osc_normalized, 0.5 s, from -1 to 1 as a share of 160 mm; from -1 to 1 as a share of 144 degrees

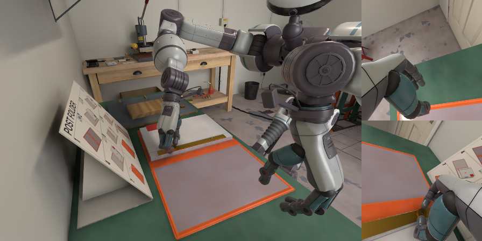R 756 -33 26, 0 1 -100, 80 61 0, 9, tips 24 35 133, 27 75 136, 8 55 93. L 705 334 109, 10 -43 -90, 7 -90 44, 41, tips 22 -28 153, 30 -88 154, 6 -89 154. Base. Camera 1020 471 434, -46 -76 -46, -84 54 -5

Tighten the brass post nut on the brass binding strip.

[-0.008, -0.008, -0.002, 0.001, 0.001, -0.220, 1.00, 0.000, 0.033, -0.009, 0.006, -0.018, -0.011, 0.000, -0.001, -0.022, 0.000, 0.000, 0.000, 0.000, 0.000, 0.000, 0.32, 0.000, 0.000, 0.000, 0.000, 0.000, 0.000, 0.000, 0.000, 0.000, 0.000, 0.000, 0.000]
